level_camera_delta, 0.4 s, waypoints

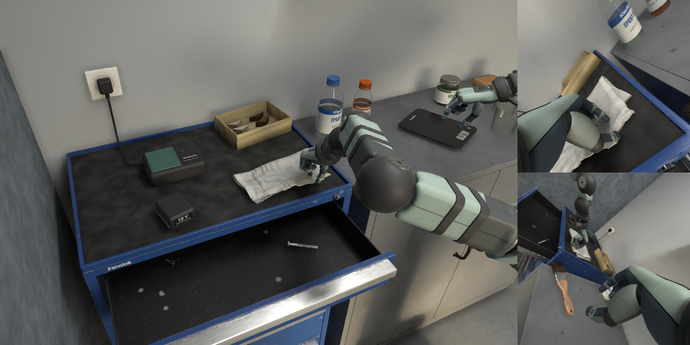R 503 538 913, -31 95 8, -92 -32 23, 18, tips 13 18 104, 13 61 106, 5 37 63, -8 34 55. L 147 668 850, -2 100 3, 50 3 -86, 11, tips 13 -22 104, 13 -55 105, 6 -36 62, -8 -34 56. Camera 806, 0 61 79, 100 0 0

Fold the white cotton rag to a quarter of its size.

R500500500t500501501i500499500m500500499r500500500 L497503505500501500493t499497500i501508500m500500500r500500499
